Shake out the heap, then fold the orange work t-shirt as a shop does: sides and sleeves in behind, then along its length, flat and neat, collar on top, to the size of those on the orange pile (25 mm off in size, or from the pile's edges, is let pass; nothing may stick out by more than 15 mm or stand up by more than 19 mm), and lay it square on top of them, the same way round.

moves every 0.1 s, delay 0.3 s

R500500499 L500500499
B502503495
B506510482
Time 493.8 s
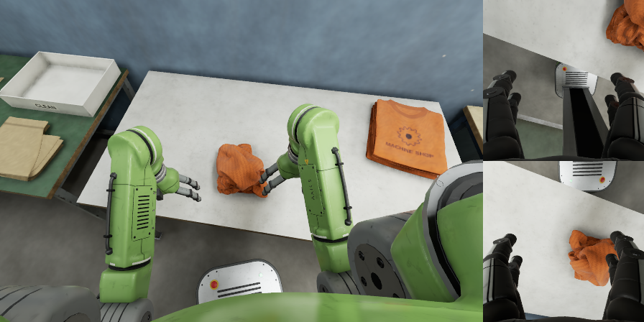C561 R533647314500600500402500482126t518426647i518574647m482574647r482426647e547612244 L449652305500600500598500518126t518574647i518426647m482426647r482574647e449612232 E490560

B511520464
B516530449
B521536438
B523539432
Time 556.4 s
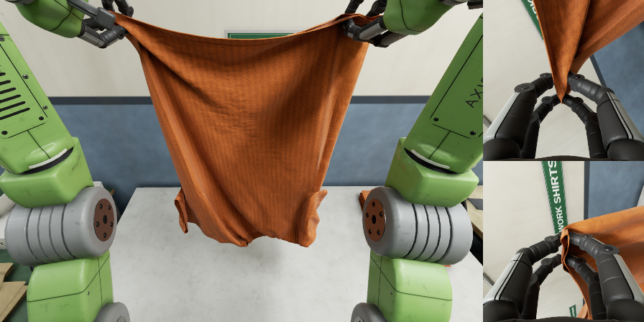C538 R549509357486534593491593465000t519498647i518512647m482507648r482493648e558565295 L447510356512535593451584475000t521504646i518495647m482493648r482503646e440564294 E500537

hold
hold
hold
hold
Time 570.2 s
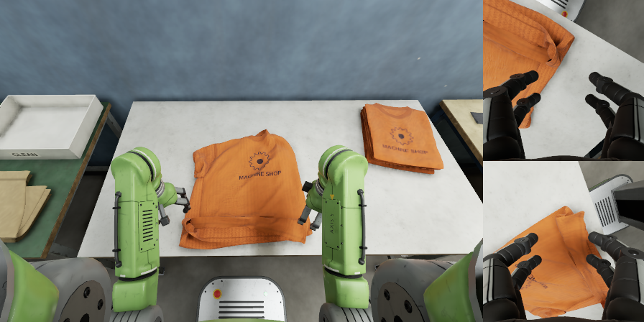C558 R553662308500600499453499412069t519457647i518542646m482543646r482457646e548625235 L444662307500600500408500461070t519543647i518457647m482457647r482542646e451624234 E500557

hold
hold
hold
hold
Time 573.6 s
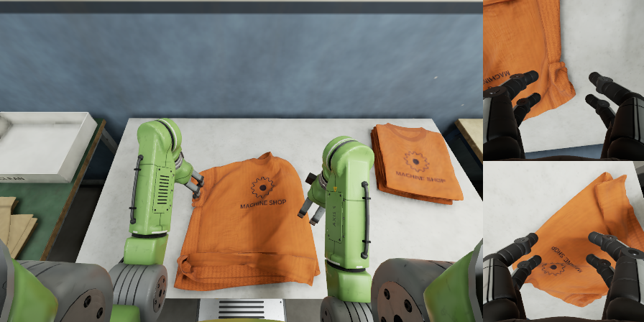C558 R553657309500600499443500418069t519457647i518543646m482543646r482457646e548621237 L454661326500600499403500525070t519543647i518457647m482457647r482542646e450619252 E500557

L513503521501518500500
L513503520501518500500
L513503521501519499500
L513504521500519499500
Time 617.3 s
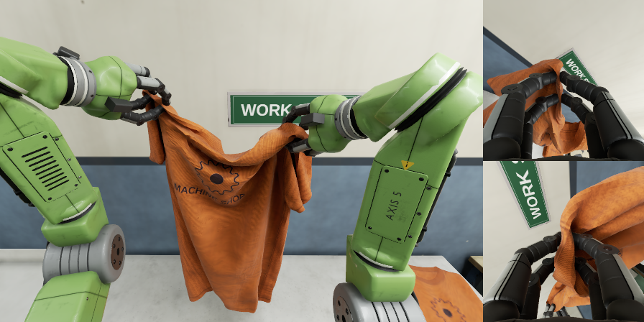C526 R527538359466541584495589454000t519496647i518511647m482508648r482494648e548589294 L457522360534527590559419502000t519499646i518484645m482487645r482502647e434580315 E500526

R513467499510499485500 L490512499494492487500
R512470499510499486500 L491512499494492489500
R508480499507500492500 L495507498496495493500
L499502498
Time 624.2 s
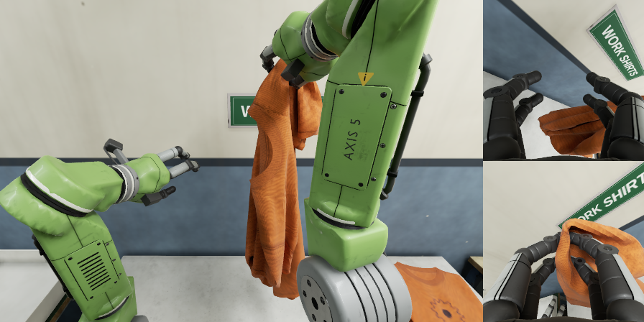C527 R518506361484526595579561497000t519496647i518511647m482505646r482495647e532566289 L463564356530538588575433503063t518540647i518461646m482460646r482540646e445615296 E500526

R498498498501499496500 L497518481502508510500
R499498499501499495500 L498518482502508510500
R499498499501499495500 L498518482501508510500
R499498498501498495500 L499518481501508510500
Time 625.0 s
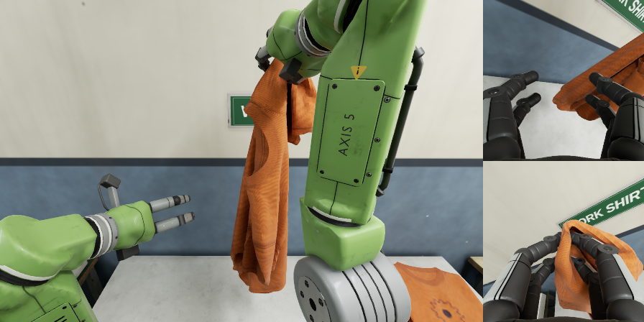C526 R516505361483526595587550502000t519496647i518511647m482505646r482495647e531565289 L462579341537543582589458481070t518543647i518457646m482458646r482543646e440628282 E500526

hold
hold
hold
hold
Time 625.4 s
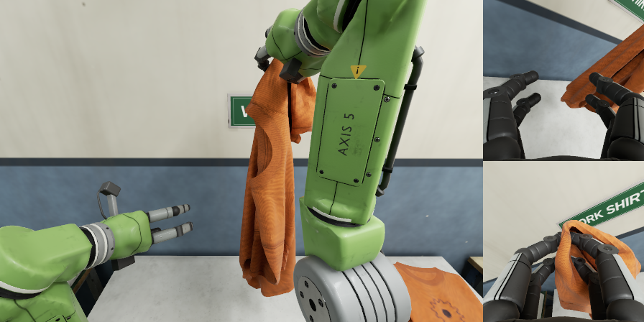C526 R516505361483526595588548502000t519496647i518511647m482505646r482495647e530565289 L461581340538543582590462478070t518543647i518457646m482458646r482543646e439630280 E500526

hold
hold
R501499498
hold
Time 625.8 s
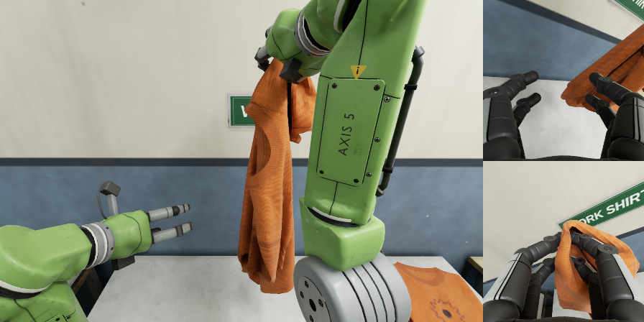C526 R516505361483526595588548502000t519496647i518511647m482505646r482495647e530565289 L461581340538543581590462478070t518543647i518457646m482458646r482543646e439630280 E500526

hold
hold
hold
hold
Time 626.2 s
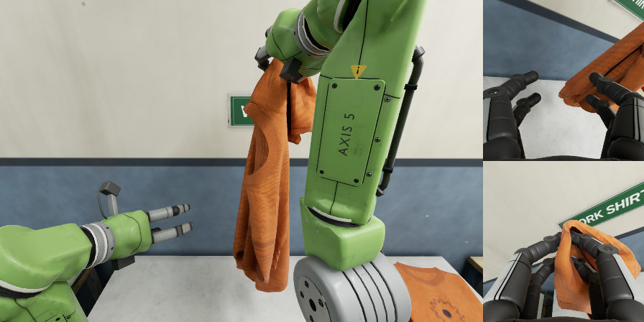C526 R516505361483526595588548502000t519496647i518511647m482505646r482495647e530565289 L461581340538544581590462478070t518543647i518457646m482458646r482543646e439630280 E500526

hold
hold
hold
hold
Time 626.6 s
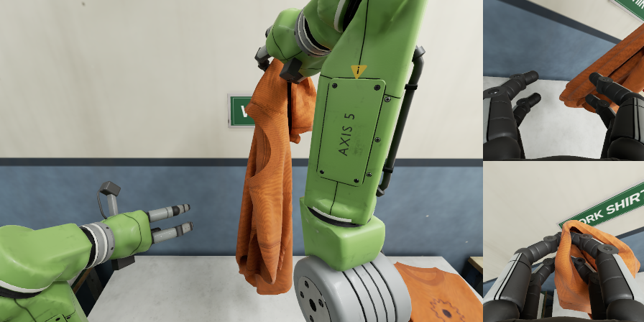C526 R516505361483526595588548502000t519496647i518511647m482505646r482495647e530565289 L461581340538543581590462478070t518543647i518457646m482458646r482543646e439630280 E500526

hold
hold
hold
hold
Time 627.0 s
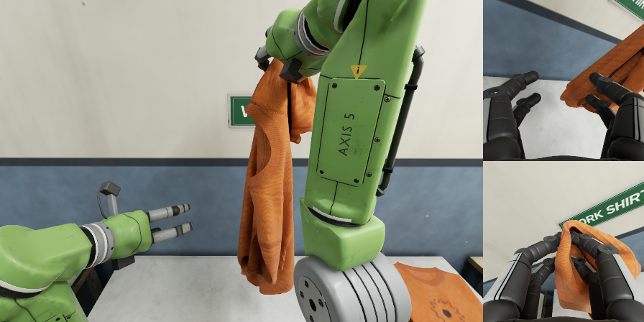C526 R516505361483526595588548502000t519496647i518511647m482505646r482495647e530565289 L461581340538544581590461478070t518543647i518457646m482458646r482543646e439630280 E500526

hold
hold
hold
hold
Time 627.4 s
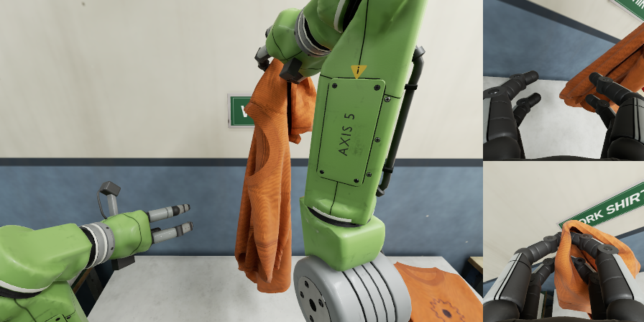C526 R516505361483526595588548502000t519496647i518511647m482505646r482495647e530565289 L461581340538544581590462478070t518543647i518457646m482458646r482543646e439630280 E500526

hold
hold
hold
hold
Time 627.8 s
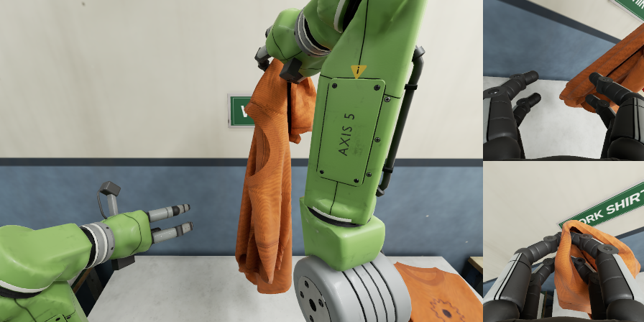C526 R516505361483526595588548502000t519496647i518511647m482505646r482495647e530565289 L461581340538544581590462478070t518543647i518457646m482458646r482543646e439630280 E500526

hold
L502500498500501501500
L509503498501505503500
L516506498502509506500
L520508498502512507500
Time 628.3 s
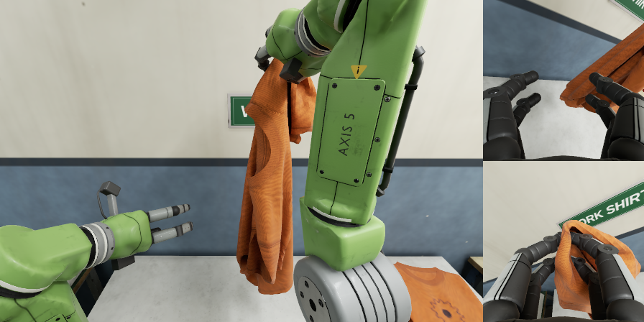C526 R516505361483526595588548502000t519496647i518511647m482505646r482495647e530565289 L461581340538544581590462478070t518543647i518457646m482458646r482543646e439630280 E500526

R501499498 L521508498502513507500
L520508498502513507500
L520508497502513507500
L520508497502513507500
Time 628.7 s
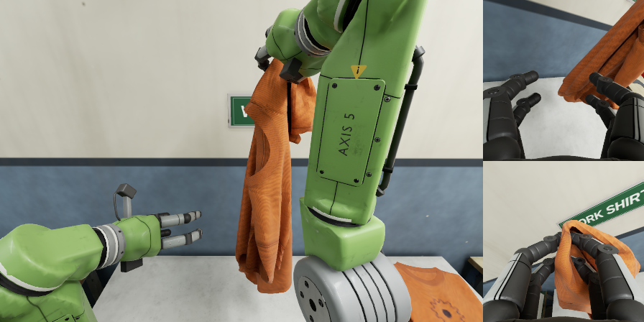C526 R516505361484526595588548502000t519496647i518511647m482505646r482495647e530565289 L468584339545545577589469466070t518543647i518457646m482458646r482543646e441631279 E500526

L520508498502513507500
L520508498502513507500
L521508498502513507500
L521508498502513507500
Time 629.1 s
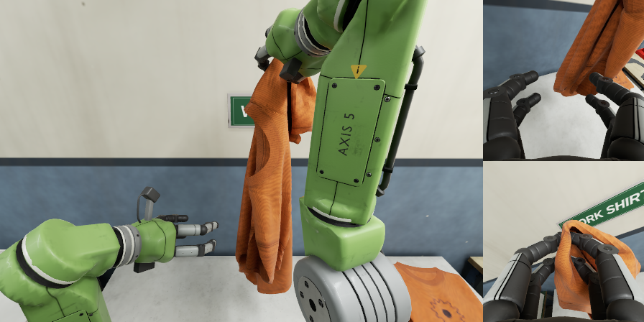C526 R516505361484526595588548502000t519496647i518511647m482505646r482495647e530565289 L476588339554548569583480449070t518543647i518457646m482458646r482543646e444633279 E500526

L520508498502513507500
L520508498502513507500
L520507498502513507500
L520507497502513507500
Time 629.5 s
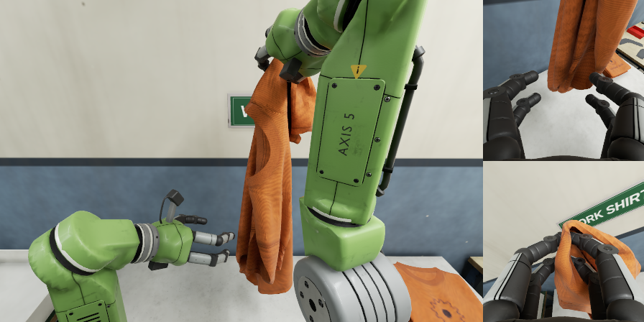C526 R516505361484526595588548502000t519496647i518511647m482505646r482495647e530565289 L485592338561553559574489433070t518543647i518457646m482458646r482543646e447632279 E500526

L519507497502512507500
L512504498501507504500
L505501498
hold
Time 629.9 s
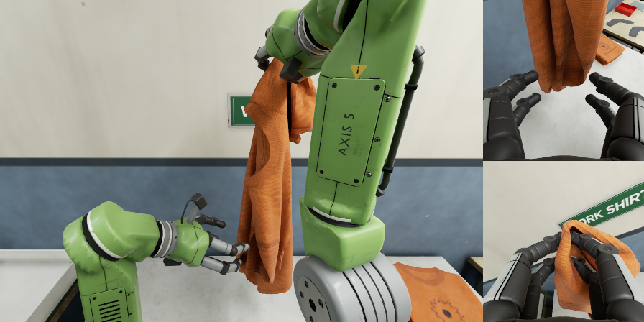C526 R516505360484526595588548502000t519496647i518511647m482505646r482495647e530565288 L493596338565558549561498420070t518543647i518457646m482458646r482543646e451631279 E500526

hold
hold
hold
hold
hold
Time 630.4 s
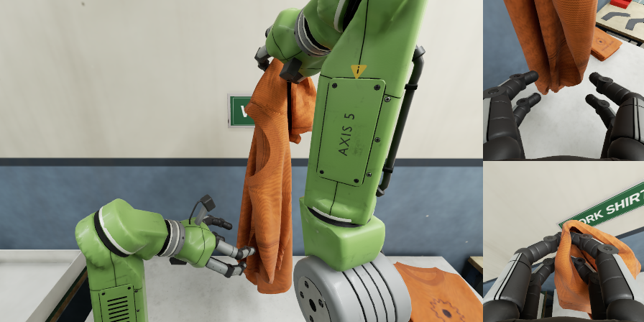C526 R516505360483526595588548502000t519496647i518511647m482505646r482495647e530565288 L495597337566559546557500418070t518543647i518457646m482458646r482543646e452631279 E500526

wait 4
L500499499495496497500t500497500i500503500m500503500r500497500
L499499498490491493500t500495500i500505500m500505500r500495500
L499498498487488491500t500495500i500505500m500505500r500495500
L499498497487488491500t500495500i500505500m500505500r500495500
L499498497487489491500t500495500i500505500m500505500r500495500
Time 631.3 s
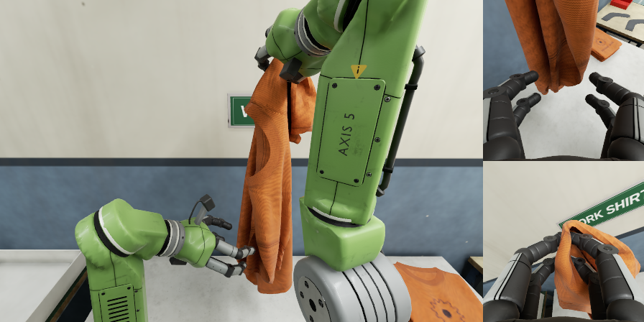C526 R516505360483526595588548502000t519496647i518511647m482505646r482495647e530565289 L495597337566559546559497419069t518543647i518458646m482458646r482542646e452631279 E500526

L499498497487489491500t500499500i500501500m500501500r500499500
L499498498487488491500t500492498i500512498m500512498r500489498
L499499498487488491500t500498500i500502500m500502500r500498500
L499499498487489491500t500494499i500509499m500509499r500491499
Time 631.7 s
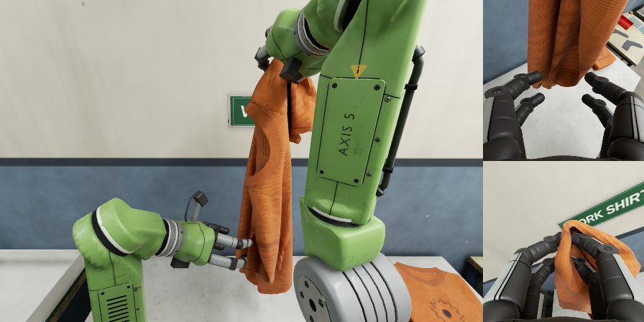C526 R516505360483526595588548502000t519496647i518511647m482505646r482495647e530565288 L495596337566559546570475433056t518536647i518464646m482464647r482536646e452630280 E500526

L499498497487489491500t500502501i500497501m500497501r500503501
L499498497488488491500
L500498497488488491500
L500498498487489491500
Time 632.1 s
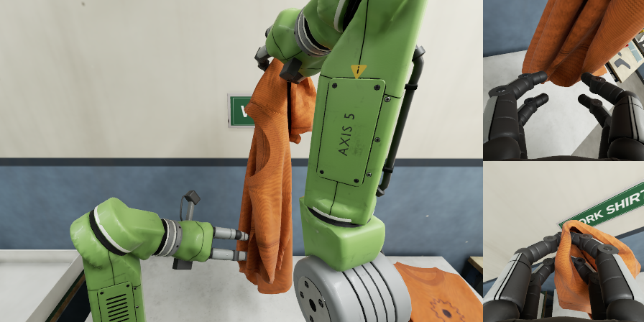C526 R516505360483526595588548502000t519496647i518511647m482505646r482495647e530565288 L494596337566559546575454452045t518531646i518470646m482470646r482530646e452631281 E500526

L500498498487489491500
L499499497487489491500
L499499497487488491500
L499498497487488491500
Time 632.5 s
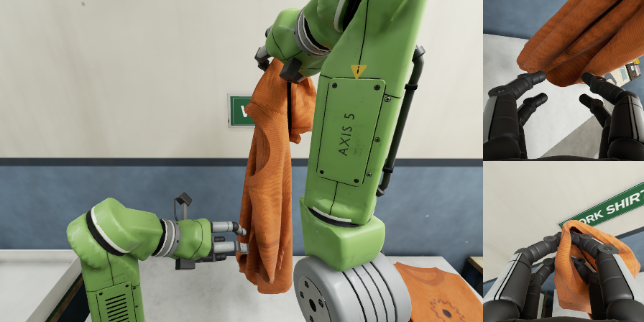C526 R516505360483526595588548502000t519496647i518511647m482505646r482495647e530565288 L494595336566559546574437475049t518533647i518467647m482468647r482533647e452630282 E500526

L499498497487489491500
L499498498487489491500
L499498498488488491500
L500499498488488491500
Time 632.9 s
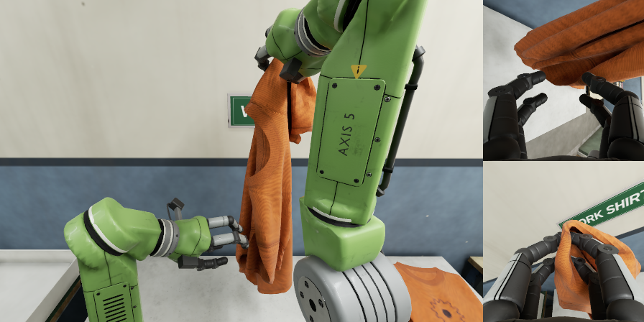C526 R516505360483526595588548502000t519496647i518511647m482505646r482495647e530565288 L493595336566559546567425500050t518533647i518467647m482468647r482533647e451630281 E500526

L500499498487489491500
L501498498486490491500
L501498498486490492500
L502499498485489493500
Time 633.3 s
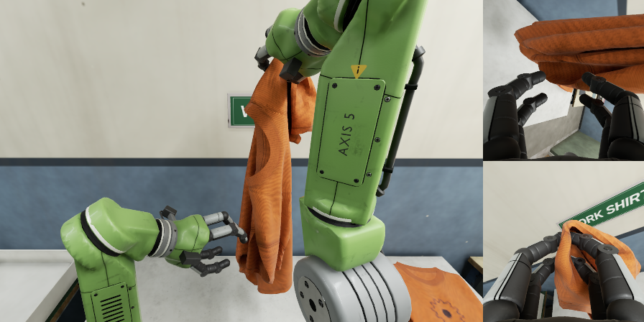C526 R516505360483526595588548502000t519496647i518511647m482505646r482495647e530565288 L493595335566559546554420525050t518533647i518467647m482468647r482533647e451630281 E500526

L503499498485489493500
L503499499485490492500
L502498499485490492500
L502498499485490492500
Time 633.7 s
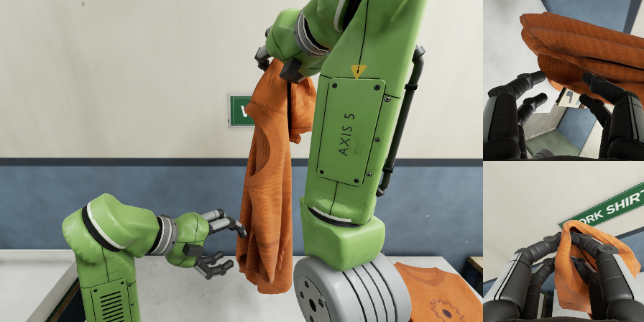C526 R516505360483526595588548502000t519496647i518511647m482505646r482495647e530565288 L493594335566561544539422549050t518533647i518467647m482468647r482533647e451628279 E500526

L502499499485490492500
L503499499486490492500
L502498499486490493500
L502498499485490493500
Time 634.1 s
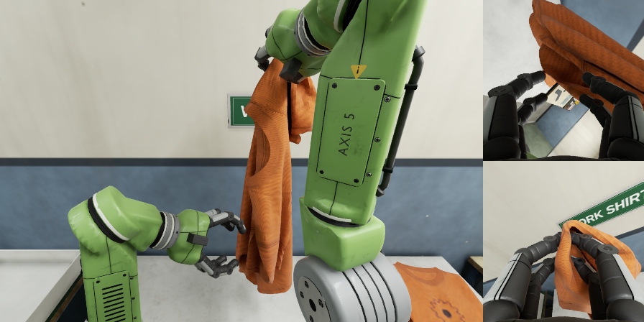C526 R516505361483526595588548502000t519496647i518511647m482505646r482495647e530565289 L494594335567562540521432570050t518533647i518467647m482468647r482533647e451625279 E500526

L502499499485490492500
L503499499485489492500
L503499499485490492500
L502499499485490493500
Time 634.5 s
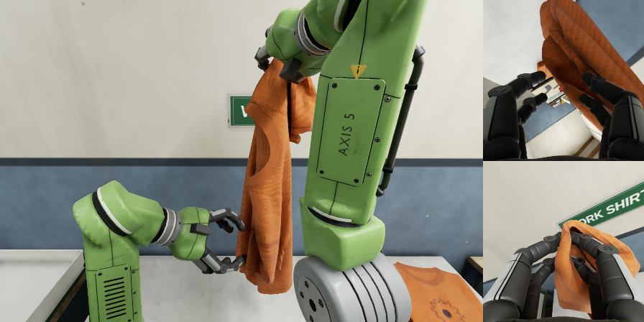C526 R516505360483526595588548502000t519496647i518511647m482505646r482495647e530565288 L495594335568563537503447585050t518533647i518467647m482468647r482533647e451623278 E500526

L502499499485490493500
L502499498485490492500
L502499498486490492500
L503499500486490492500
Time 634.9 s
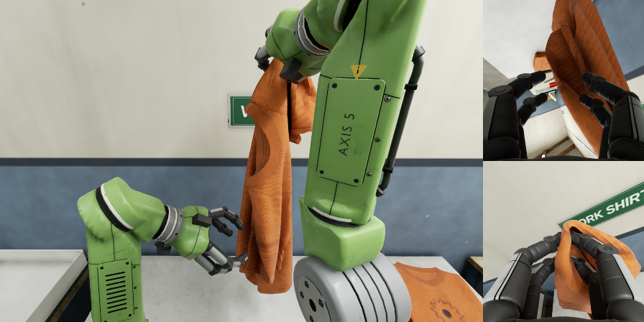C526 R516505360483526595588548502000t519496647i518511647m482505646r482495647e530565288 L496594335570563533485468594050t518533647i518467647m482468647r482533647e451622279 E500526

L506499501486490493500
L510499502491494496500
L513499503
L515499504500500500500
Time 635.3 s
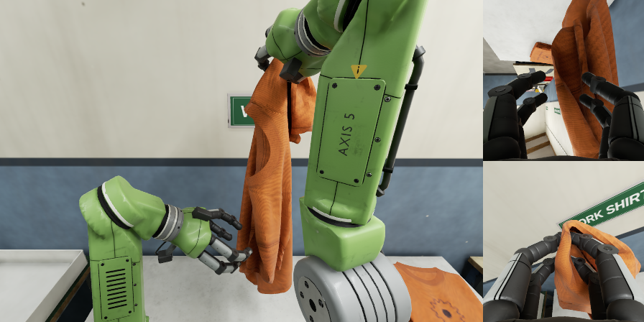C526 R516505360483526595588548502000t519496647i518511647m482505646r482495647e530565289 L497593336573562530469491594050t518533647i518467647m482468647r482533647e451623281 E500526

L517499505
L518499505
L518499505
L517499505
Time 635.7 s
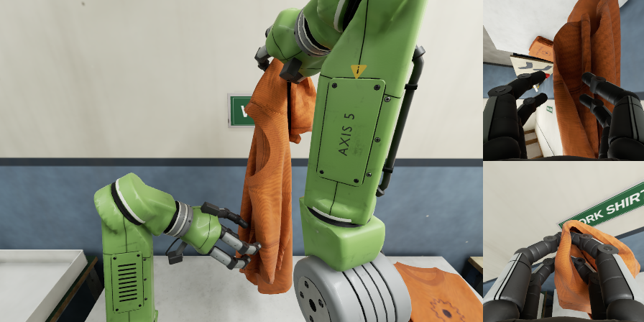C526 R516505360484526595588548502000t519496647i518511647m482505646r482495647e530564288 L502593337573562529463500593050t518533647i518467647m482468647r482533647e453623284 E500526

L516499505
L511500502
L504499500
hold
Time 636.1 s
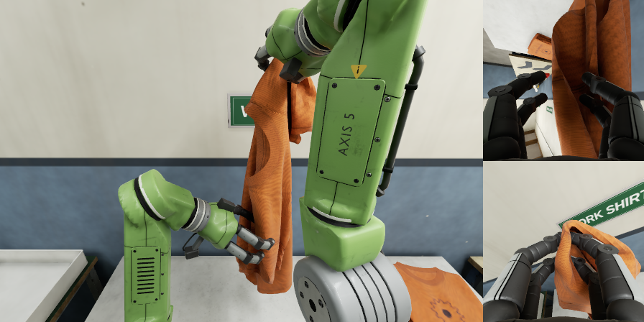C526 R516505360484526595588548502000t519496647i518511647m482505646r482495647e530564288 L509593340573562529463500593050t518533647i518467647m482468647r482533647e458622287 E500526

hold
hold
hold
hold
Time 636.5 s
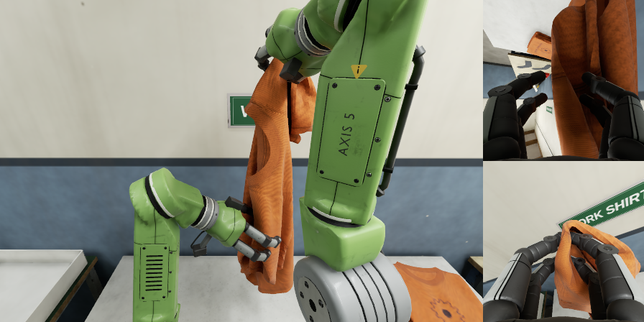C526 R516505360483526595588548502000t519496647i518511647m482505646r482495647e530564288 L512593341573562529463500593050t518533647i518467647m482468647r482533647e459622287 E500526

L499500499
hold
hold
hold
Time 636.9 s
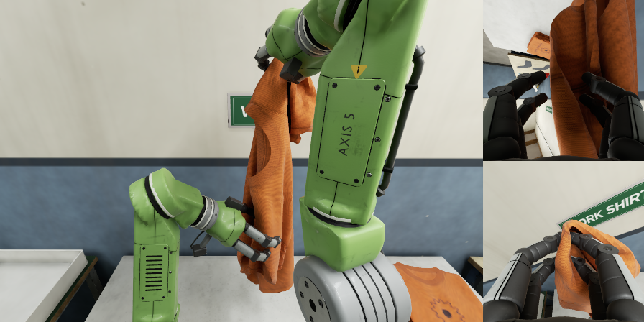C526 R516505360483526595588548502000t519496647i518511647m482505646r482495647e530564288 L512593341573562529463500593050t518533647i518467647m482468647r482533647e459622287 E500526

hold
hold
hold
R500499498
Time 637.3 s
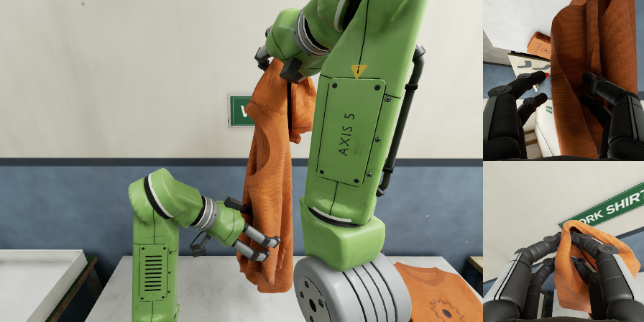C526 R516505360483526595588548502000t519496647i518511647m482505646r482495647e530564288 L511593341573562529463500593050t518533647i518467647m482468647r482533647e459622287 E500526

hold
L500499498t500496500i500504500m500505500r500496500
L500499497t500495500i500505500r500495500
Lt500495500i500505500m500505500r500495500
L501500497t500495500i500505500m500505500r500495500
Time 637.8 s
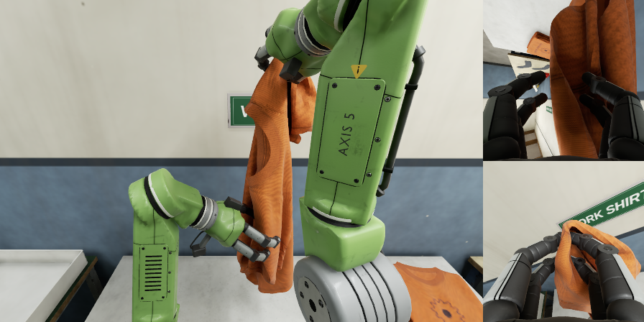C526 R516505360483526595588548502000t519496647i518511647m482505646r482495647e530564288 L511593341573562529463500593050t518533647i518467647m482468647r482533647e459622287 E500526

L501500497t500495500i500505500m500505500r500495500
L500499497t500495500i500505500m500505500r500495500
Lt500495500i500505500m500505500r500495500
Lt500495500i500505500m500505500r500495500
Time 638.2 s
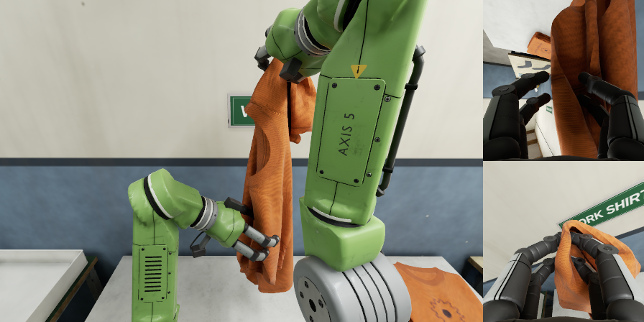C526 R516505360483526595588548502000t519496647i518511647m482505646r482495647e530564288 L511593341573562529463500593038t518527647i518473647m482473647r482528647e459623287 E500526

Lt500495500i500505500m500505500r500495500
Lt500495500i500505500m500505500r500495500
Lt500495500i500505500m500505500r500495500
Lt500495500i500505500m500505500r500495500
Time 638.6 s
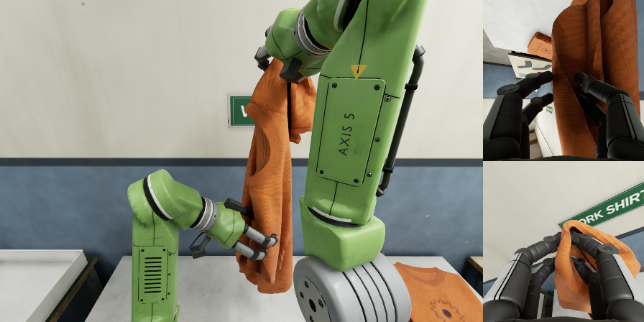C526 R516505360483526595588548502000t519496647i518511647m482505646r482495647e530564288 L511593340573562529463500593025t518520647i518479647m482479647r482521647e459623287 E500526

Lt500495500i500505500m500505500r500495500
Lt500495500i500505500m500505500r500495500
Lt500495500i500505500m500505500r500495500
Lt500495500i500505500m500505500r500495500
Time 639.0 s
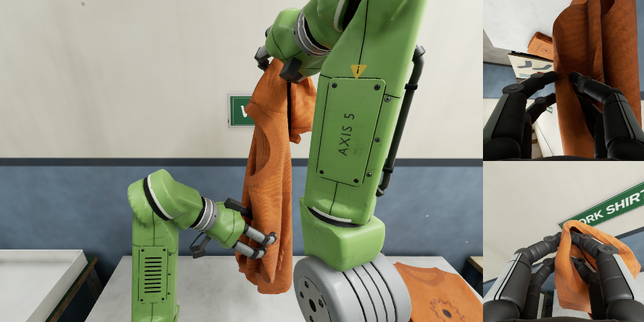C526 R516505360483526595588548502000t519496647i518511647m482505646r482495647e530564288 L511593340573562529463500593013t518514647i518485647m482485647r482516647e459623287 E500526

Lt500495500i500505500m500505500r500495500
Lt500495500i500506500m500506500r500495500
Lt500494499i500507499m500506499r500494499
Lt500493499i500509499m500508499r500493499
